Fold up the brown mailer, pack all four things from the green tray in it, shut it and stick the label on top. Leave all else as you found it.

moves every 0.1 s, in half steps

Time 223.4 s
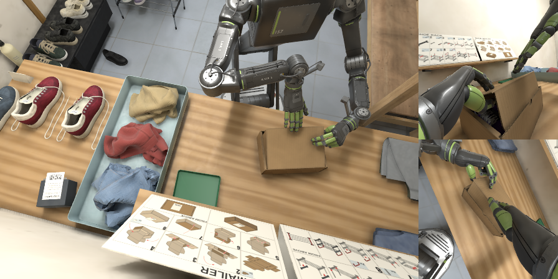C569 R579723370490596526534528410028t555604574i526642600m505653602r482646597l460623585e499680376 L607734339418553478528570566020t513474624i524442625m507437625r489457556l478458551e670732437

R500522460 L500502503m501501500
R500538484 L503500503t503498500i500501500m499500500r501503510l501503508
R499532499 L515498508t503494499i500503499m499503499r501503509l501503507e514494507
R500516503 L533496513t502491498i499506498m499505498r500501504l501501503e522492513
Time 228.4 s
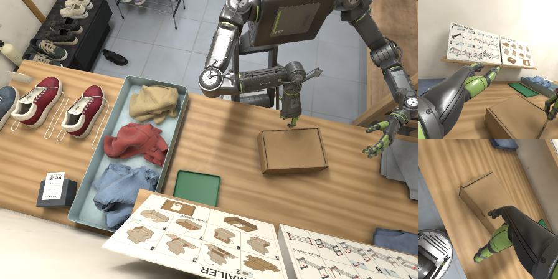C569 R579728369490596526534528410096t515488623i524606624m506607625r490540566l478539559e498684377 L639709332414548487513548587041t569422595i527367608m506363617r485410622l471436602e688712432

Lt488476480i500492492m498488490l486444486
Lt494492493i500494494m499494493l498478484
Rt500503501i500499500m500498500 Lt497498499r500495495l501493493
R487496488496502498500t500514501i500488501m500488500e484492503 L501500513496504493500
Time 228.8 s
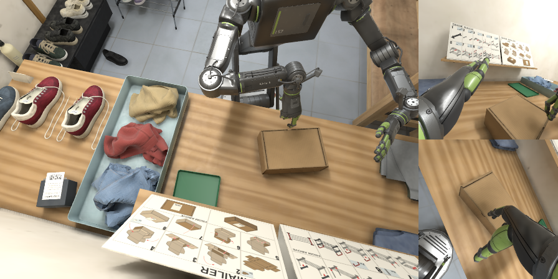C569 R579728369490596526534528410096t515490624i524604625m506605625r490540566l478539559e498684377 L639709332414549487514548587030t558397574i527356597m504348603r482356598l460378586e688712432

R470490466489504496500i500487501m500488500 L504506529491510481500t497499501
R452486443480506496500t500512500i500487500m500488500 L504510544486516469500t499499500
R442484428475508493500t500511500i500489500m500488500 L505512551482520462500
R438482424472508493500t499513500i500488500m500488500 L507514556483522459500
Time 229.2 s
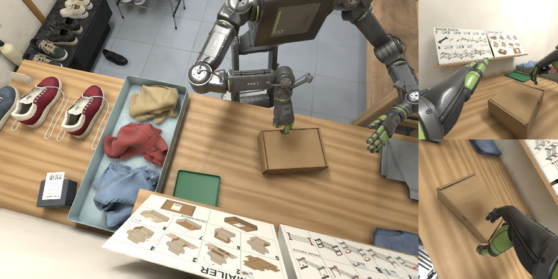C569 R570726357494599514531515406070t515505624i524588625m506591625r490540566l478539559e488682381 L641712340424564490532551580030t556396575i527356597m504347602r482355598l460377585e692710436

R437482422472508493500t500506500i500494500m500488500 L507514556483522459500t501500500
R438484421472508493500t500504500i500495500m500495500 L507514556480524459500
R438484421472508493500t500503500i500497500m500496500e453494531 L507516556480524459500
R440484423473508494500t500506500i500496500r500500499 L505516557483522459500t497499500
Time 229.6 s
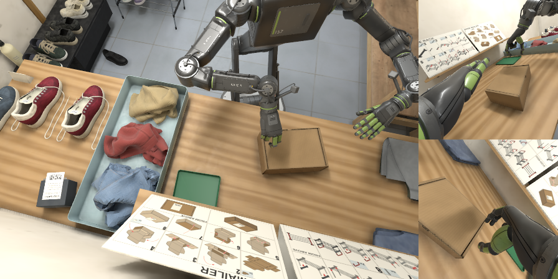C569 R557723339500600494525494403052t515513625i524580625m506580625r490540566l478539559e477681388 L643717352445583490560548564030t558397574i527356597m504347602r482355598l460377585e697706442

R438484421472510493500t500502500i500498500r500501500 L506516558483522459500t496498500e526470533
R440484423472510493500t500507499i500495499m500495499r500500499 L505514554482522462500t497499500
R440484423472508493500t500499500i500501500m500499500r500500501 L504512547485518468500t501500500
R440486423472508493500i500501500m500501500 L502510533491512478500t501501500
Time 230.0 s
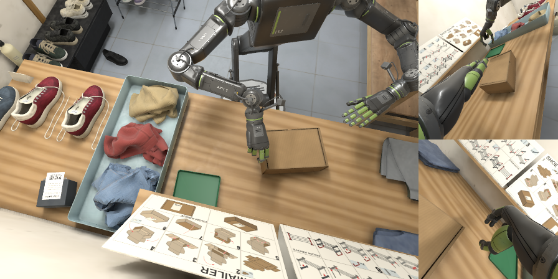C569 R543719319504596472518471406044t515518624i524577625m506577625r490540566l478539559e470682393 L645721364470594484582534547029t556396574i527356597m504347602r482355598l460377585e702700449

R440486423472510493500
R444486427473508494500 Lt498499500
R451488439478506496500 L499498501500500500500t499499500
R467490460485506498500 Lt498499500
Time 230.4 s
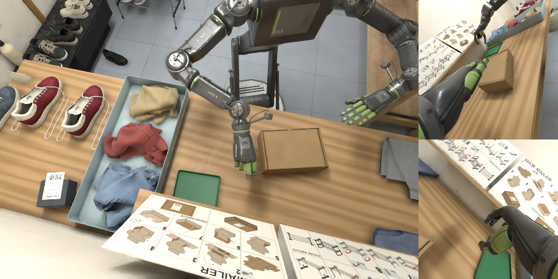C569 R532717304505590457512456411048t515515624i524578625m506579625r490540566l478539559e467684397 L645721365472595484583532546029t555396574i527356597m504347602r482355598l460377585e703699450

R487492485 Lt498499500
Lt499500500
Lt501500500
hold
hold
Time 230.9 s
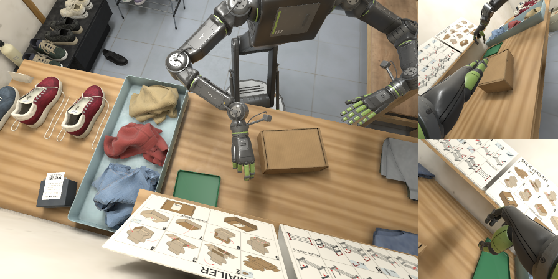C569 R531716302505589454510454412048t515515624i524578625m506579625r490540566l478539559e467685397 L645721365472595484583532546029t555396574i527356597m504347602r482355598l460377585e703699450

hold
hold
R501498504
Re500492497
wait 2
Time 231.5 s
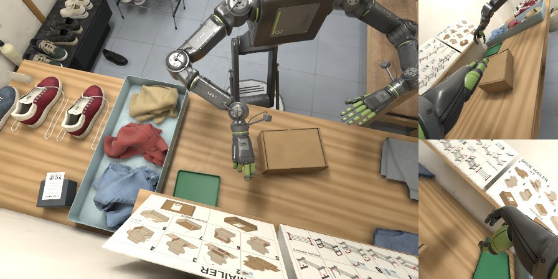C569 R531717302505589454510454412048t515515624i524578625m506579625r490540566l478539559e467684396 L645721365472595484583532546029t556396574i527356597m504347602r482355598l460377585e703699450

hold
B499497500
B498492500
B496486500
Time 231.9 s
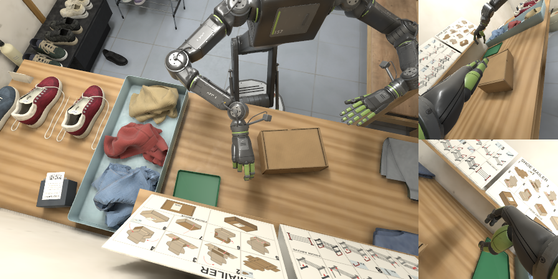C569 R531716302505589454510454412048t515515624i524578625m506579625r490540566l478539559e466684397 L645722365472595484583532546029t556396574i527356597m504347602r482355598l460377585e702699450

R493498501 L494496502 B494480500
B493475501
R494498502 B492470501
B490466500
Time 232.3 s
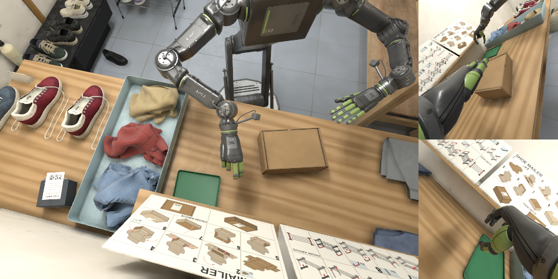C569 R521716303505589454510454412048t515515624i524578625m506579625r490540566l478539559e455683398 L635721366472595484583532546029t556396574i527356597m504347602r482355598l460377585e691699452

B489461500
B488457501
B487453501
B486448500
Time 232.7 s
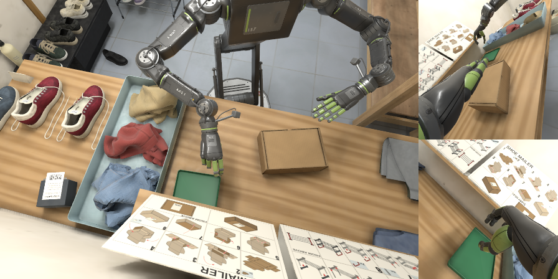C569 R501716306505589454511454412048t515515624i524578625m506579625r490540566l478539559e436684400 L615721369472595484583532546029t556396574i527356597m504347602r482355598l460377585e672699455

B485445500
B483442501
B482439501
B482435501
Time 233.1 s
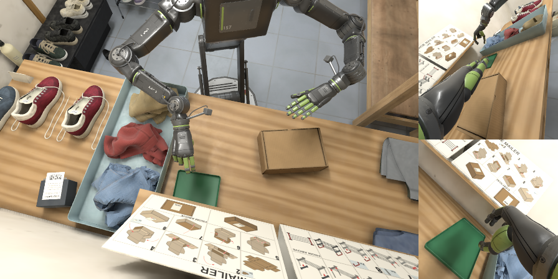C569 R475716309505589454511454412048t515515624i524578625m506579625r490540566l478539559e410684403 L589722372472595484583532546029t556396574i527356597m504347602r482355598l460377585e646699458

B482434501
B481432501
B481432501
B481431501
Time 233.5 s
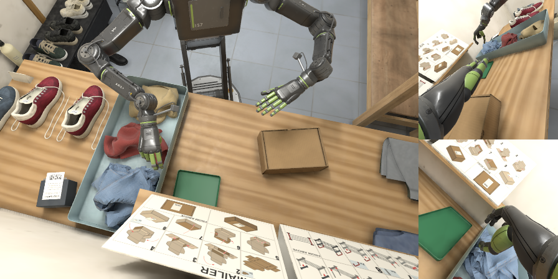C569 R449717311505589454511454412048t515515624i524578625m506579625r490540566l478539559e380684406 L563721375472595484582532547029t556396574i527356597m504347602r482355598l460377585e616699462

B480430501
B480430501
B480430501
B481432501
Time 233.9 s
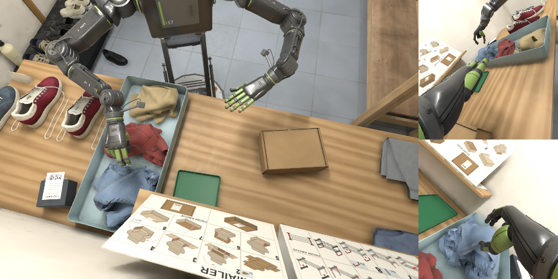C569 R418716315505589454511454412048t515515624i524578625m506579625r490540566l478539559e349684409 L531721379472595484582532547029t556396574i527356597m504347602r482355598l460377585e584699466

B481433501
B482435501
B482436501
B483439500
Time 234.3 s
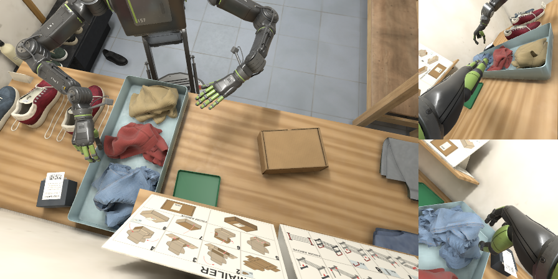C569 R388717318506589454512454412048t515515624i524578625m506579625r490540566l478539559e319684412 L502721382472595484582532547029t556396574i527356597m504347602r482355598l460377585e555699469

B484442500
B485446501
B486449501
B487454501
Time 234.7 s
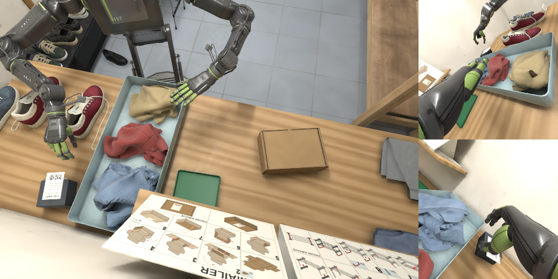C569 R362717321506589454512454412048t515515624i524578625m506579625r490540566l478539559e295684414 L476721385473595484582532547029t556396574i527356597m504347602r482355598l460377585e530699472

B488458500
B489462500
B490466500
B492471501
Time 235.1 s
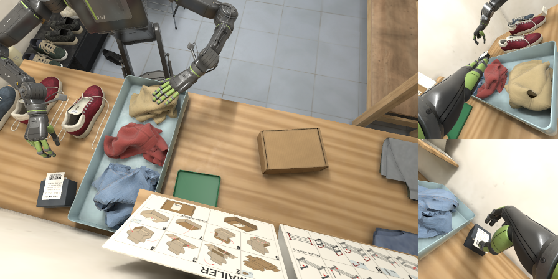C569 R342717323506589454512454412048t515515624i524578625m506579625r490540566l478539559e277684416 L456721388473595484582532547029t556396574i527356597m504347602r482355598l460377585e512699474

B494477501
B495482500
R506498500500500500500 B496487500
B498493500
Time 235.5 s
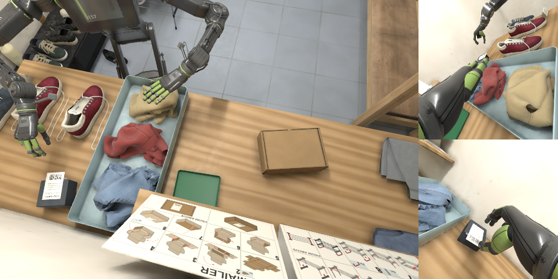C569 R334717324506589454512454412048t515515624i524578625m506579625r490540566l478539559e269684417 L448721388473595484582532547029t556396574i527356597m504347602r482355598l460377585e504699475

R501496504
hold
hold
hold
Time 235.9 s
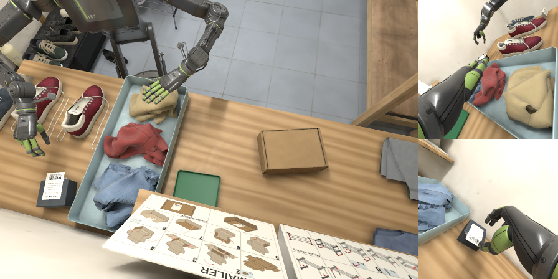C569 R334716324506589454512454412048t515515624i524578625m506579625r490540566l478539559e268684417 L447722389472595484582532547029t556396574i527356597m504347602r482355598l460377585e503699475

hold
R487518482500504500500t500502500i500498500m500498500
R480540462499508499500t500504500r500500499
R476560449499508499500t500501500i499500500m501500500
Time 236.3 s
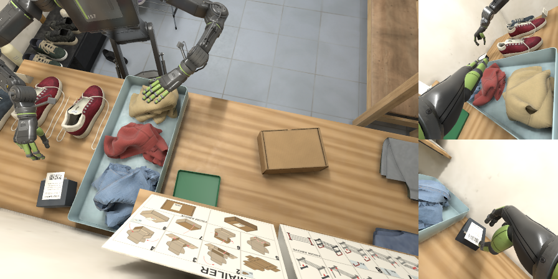C569 R332721320505589454509454412045t515517625i524577625m506577625r490540566l478539559e270686416 L447721389472595484582532547029t556396574i527356597m504347602r482355598l460377585e503699475

R476570446499508499500i500499500m500499500
R484570458t500499500
R492560473499502501500
R498548483499502501500
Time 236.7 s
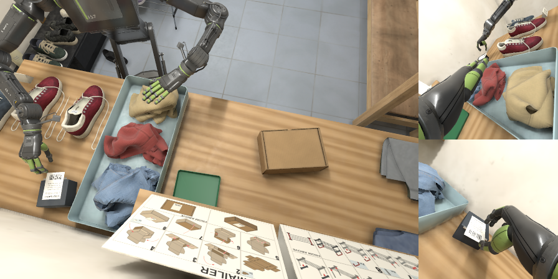C569 R328735311504589454506453412044t515517625i524576625m506577625r490540566l478539559e276693413 L447721388472595484582532547029t556396574i527356597m504347602r482355598l460377585e503699475

R502540490e520516490
R504522496
hold
Ri500501500
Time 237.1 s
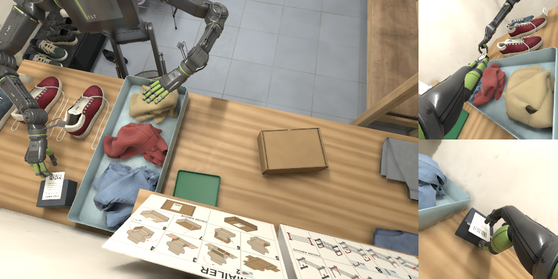C569 R329742309503588453506453412044t515517625i524576625m506577625r490540566l478539559e278695412 L447721389472595484582532547029t556396574i527356597m504347602r482355598l460377585e503699475

hold
hold
hold
R499498501
hold
R499496501
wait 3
R499508499
R499520496
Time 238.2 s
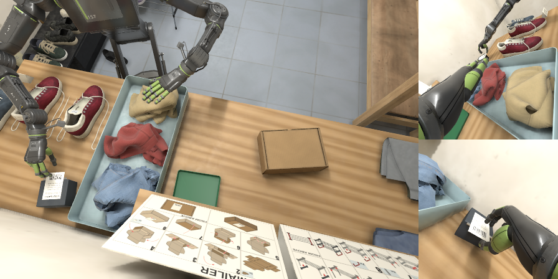C569 R328742308503588453506453412045t515517625i524577625m506577625r490540566l478539559e279695412 L447721389472595484582532547029t556396574i527356597m504347602r482355598l460377585e503699475

R502528493
R499526487
R501516483
R501506480
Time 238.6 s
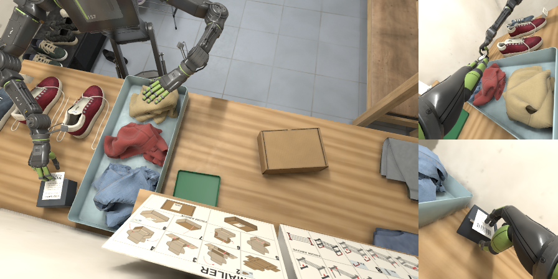C569 R329748305503588453506453412045t515517625i524577625m506577625r490540566l478539559e282698411 L447721389472595484582532547029t556396574i527356597m504347602r482355598l460377585e503699475

R501498480
R501498480
R501496483
R501498486
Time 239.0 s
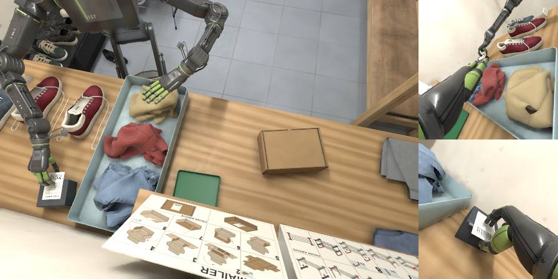C569 R329748301503588453506453412045t515517625i524577625m506577625r490540566l478539559e286698408 L447721389472595484582532547029t556396574i527356597m504347602r482355598l460377585e503699475

R499498493
hold
hold
R498496504t500505500i500495500m500496500
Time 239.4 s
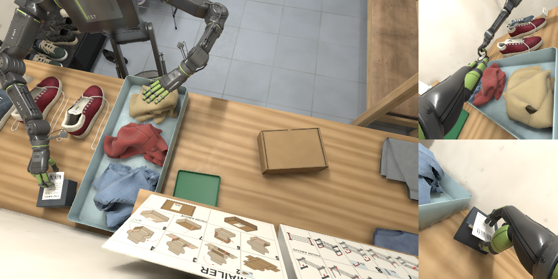C569 R329748300503588453506453412045t515517625i524577625m506577625r490540566l478539559e287698408 L447721389472595484582532547029t556396574i527356597m504347602r482355598l460377585e503699475

R498498507
R498498507t500505500i500495500m500496500
R500496506t500505500i500495500m500496500
R501496507t500504500i500495500m500496500
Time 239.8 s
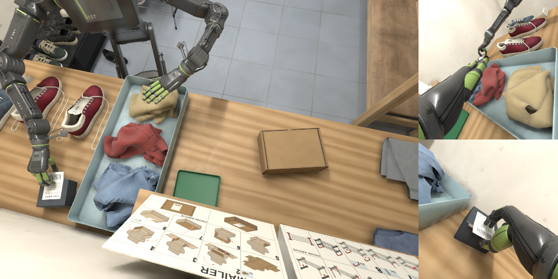C569 R329748301503588453506453412034t515522625i524571625m506572625r490540566l478539559e286698408 L447721389472595484582532547029t556396574i527356597m504347602r482355598l460377585e503699475

R499498508t500505500i500495500m500496500
R499498508t500505500i500495500m500496500
R498496507t500505500i500495500m500496500
R498496507t500505500i500495500m500496500
